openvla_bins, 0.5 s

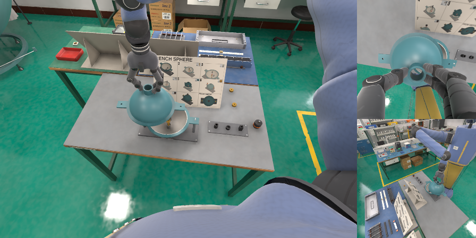R -130 -136 735, -1 56 83, 100 2 1, 33, tips 0 -30 176, 15 24 178, -15 27 178. Head -13 55. Camera 870, 0 -57 -82

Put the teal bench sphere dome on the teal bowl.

181 147 143 127 140 144 31 128 128 128 128 128 128 128 128 128 128 128
